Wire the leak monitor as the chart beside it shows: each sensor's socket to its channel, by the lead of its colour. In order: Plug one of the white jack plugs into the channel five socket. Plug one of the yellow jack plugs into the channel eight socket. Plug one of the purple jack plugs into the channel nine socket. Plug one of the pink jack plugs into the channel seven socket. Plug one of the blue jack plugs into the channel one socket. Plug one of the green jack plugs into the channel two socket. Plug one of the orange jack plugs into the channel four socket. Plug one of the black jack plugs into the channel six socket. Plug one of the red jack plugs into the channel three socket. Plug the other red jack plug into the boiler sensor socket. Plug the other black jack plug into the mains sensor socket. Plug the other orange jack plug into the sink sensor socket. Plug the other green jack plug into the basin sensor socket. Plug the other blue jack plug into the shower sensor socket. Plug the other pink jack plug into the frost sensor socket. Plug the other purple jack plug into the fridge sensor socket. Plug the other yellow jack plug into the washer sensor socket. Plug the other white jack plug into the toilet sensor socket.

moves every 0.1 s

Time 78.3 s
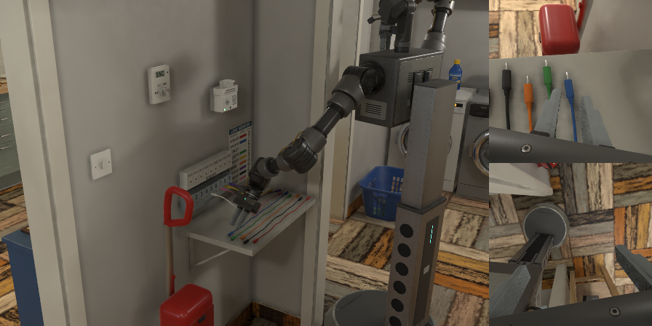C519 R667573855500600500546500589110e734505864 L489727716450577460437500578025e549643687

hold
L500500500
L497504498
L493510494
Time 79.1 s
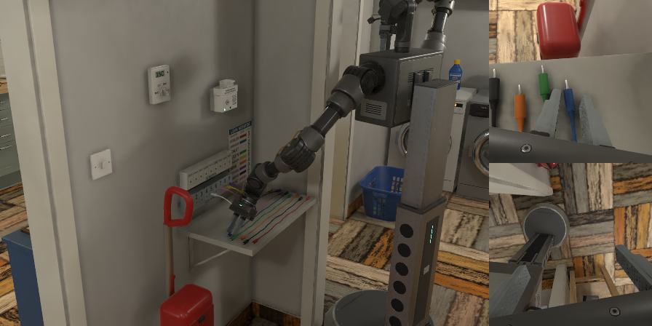C519 R667573855500600500546500589110e734505864 L484734713450577460437500578025e547642689

L499503499
hold
hold
L500501500500500500500
L500501500500500500475
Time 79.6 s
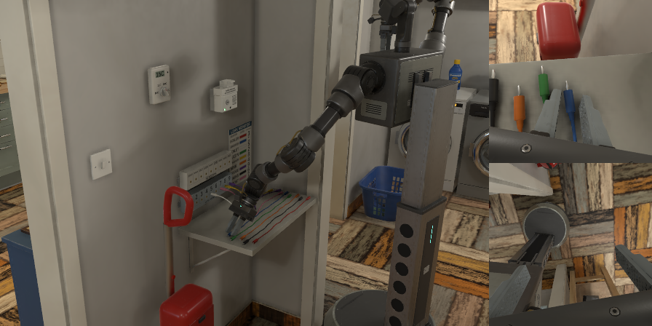C519 R667573855500600500546500589110e734505864 L484734713450577460437500578025e547642689

hold
hold
hold
hold
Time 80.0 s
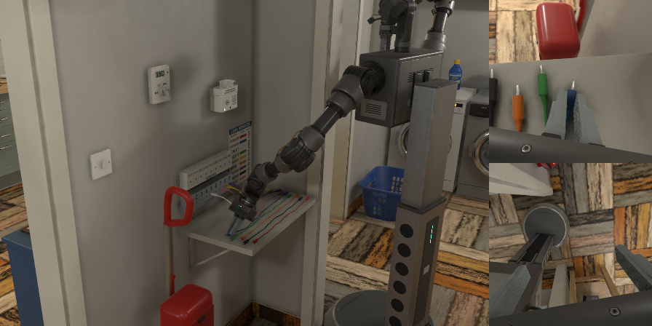C519 R667573855500600500546500589110e734505864 L484734713450577460437500578010e547642689

hold
hold
hold
L500489500500503498500
L499477501501507497500e495483485
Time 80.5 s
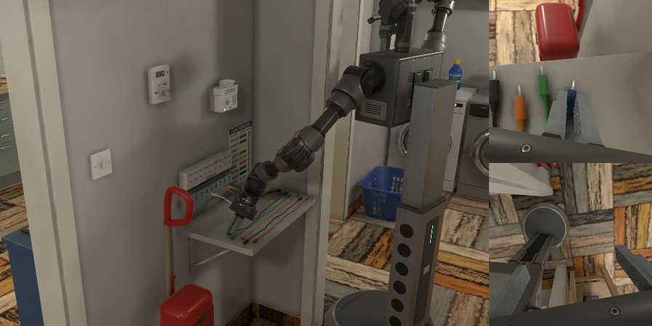C519 R667573855500600500546500589110e734505864 L484731713450577462440500580010e547642688

L496471501502512496500
L497473502503516494500
L497473503504518492500
L496473504504519492500
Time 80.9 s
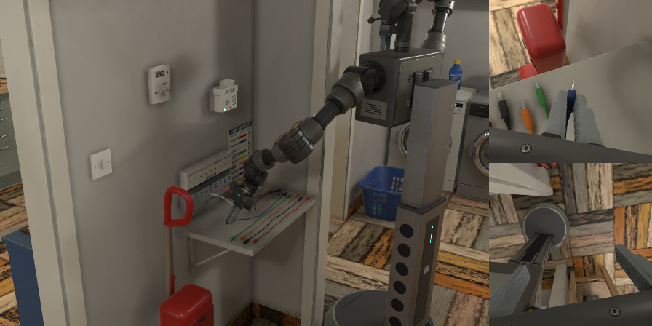C519 R667573855500600500546500589110e734505864 L483720714450583476459501591010e544630680

L494474504503519493500
L491477504503519494500
L486479505502520496500
L481482506502521497500
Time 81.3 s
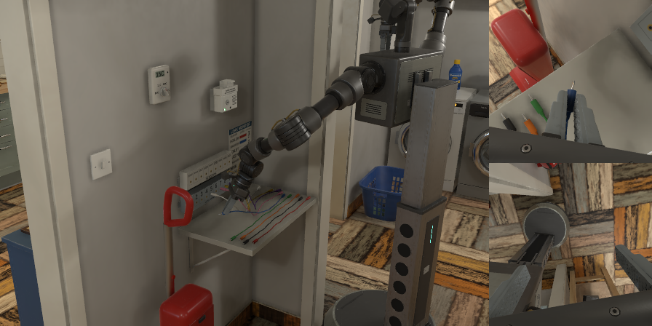C519 R667573855500600500546500589110e734505864 L479711716452587493486501599010e540617674

L476486507501521499500
L472489508501520501500
L471493508500520503500
L471497508501520504500
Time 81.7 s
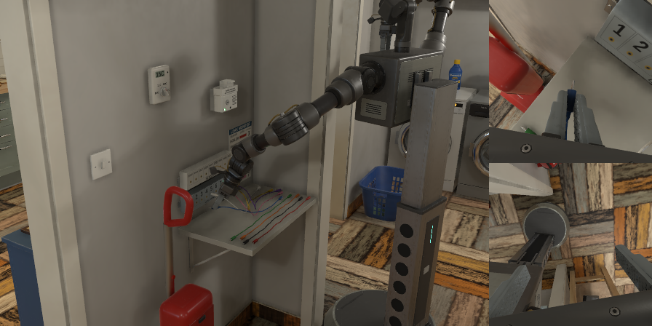C519 R667573855500600500546500589110e734505864 L469707719451587505511500599010e537612674

L473501510502519506500
L475504512502519507500
L477507513502519508500
L479509514503518508500
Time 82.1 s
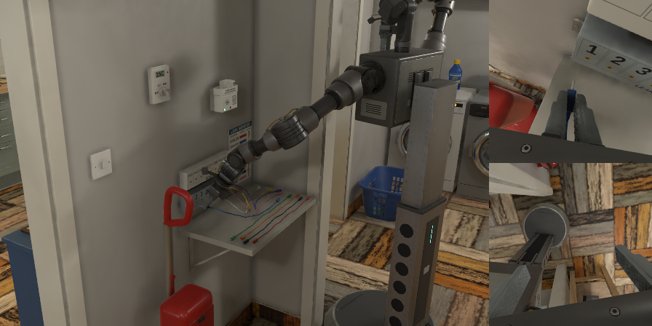C519 R667573855500600500546500589110e734505864 L458709725447581524540500592010e537617677

L482509513503516508500
L486507511503512506500
L493504506
L498501502500502501500
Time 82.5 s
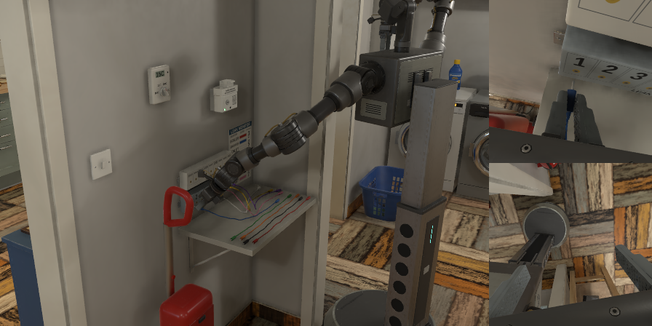C519 R667573855500600500546500589110e734505864 L453712728446577534553500585010e537623681

hold
hold
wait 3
L500500499
hold
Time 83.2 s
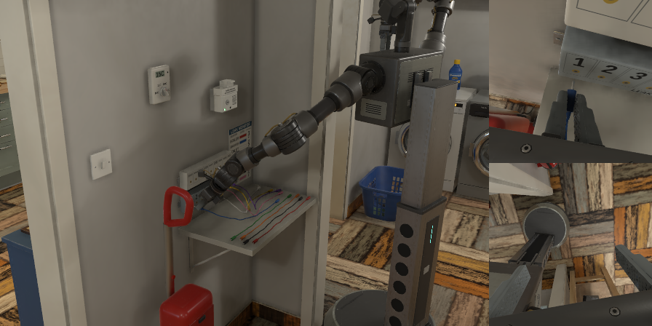C519 R667573855500600500546500589110e734505864 L453712728446577534553500585010e537623681

hold
hold
L498499502
L495499503
L493499505
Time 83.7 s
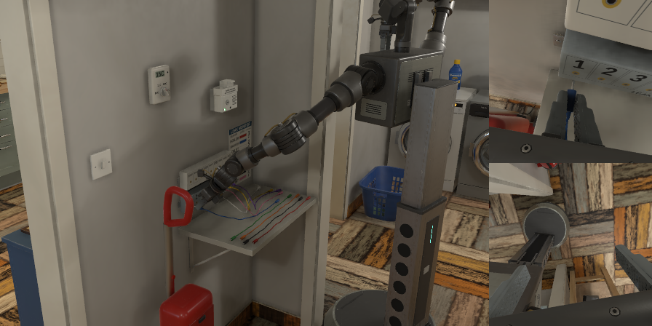C519 R667573855500600500546500589110e734505864 L452711729446577534553500585010e537623682

L492499505
L491499505
L490500506
L489499506
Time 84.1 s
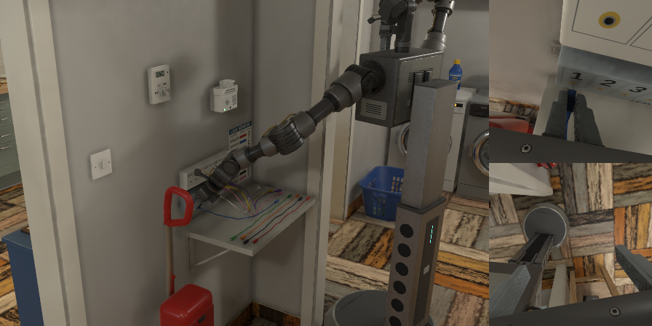C519 R667573855500600500546500589110e734505864 L449711731446577534553500585010e536625686

L488499506
L488499506
L488499506
L488500507
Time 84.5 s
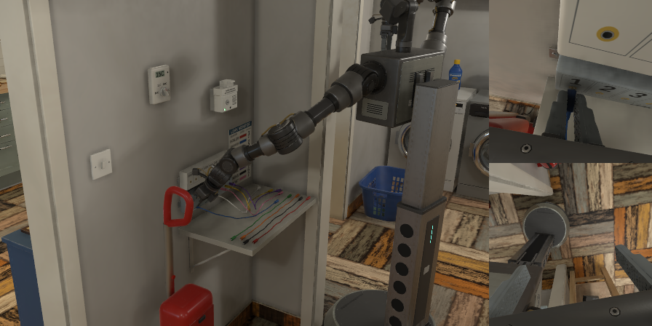C519 R668573855500600500546500589110e734505864 L448711731447578533553500585010e534626689

hold
L494500503
L500500500
R498500501 L502500499
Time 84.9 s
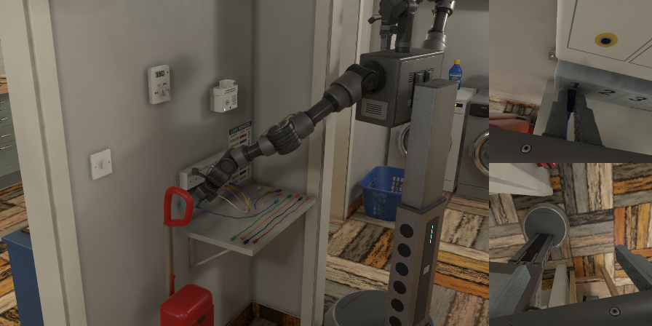C519 R667573855500600500546500589110e734505864 L447711732446578533553500585010e534626688

L503500498
R501500500 L503499498
hold
hold
L501499500 B500500500
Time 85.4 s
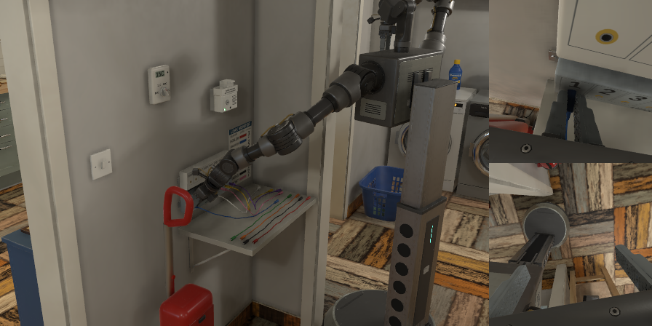C519 R666573855500600500546500589110e734505864 L447711732446577534553500585010e535625687

hold
hold
hold
L500500500
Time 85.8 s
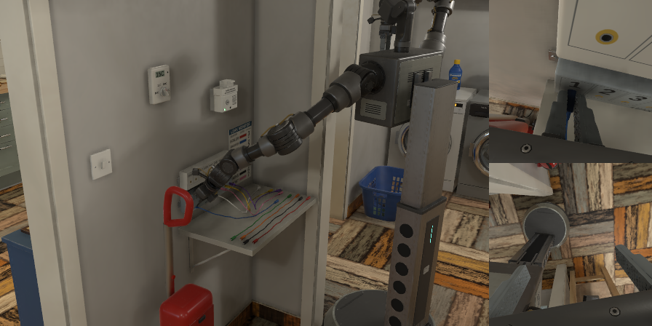C519 R667573855500600500546500589110e734505864 L447711732446577534553500585010e535625688

hold
hold
hold
L500500500500500500511
hold
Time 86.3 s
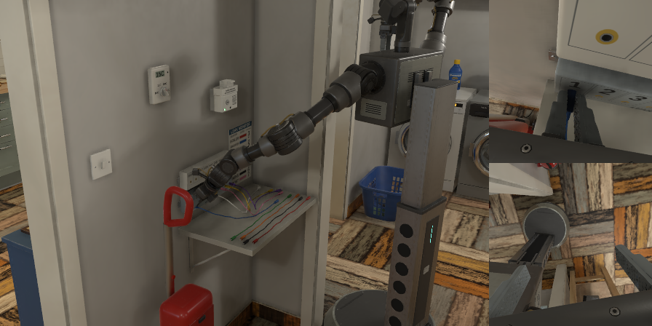C519 R667573855500600500546500589110e734505864 L447711732446577534553500585010e535626688

hold
hold
hold
L506493496500498500500
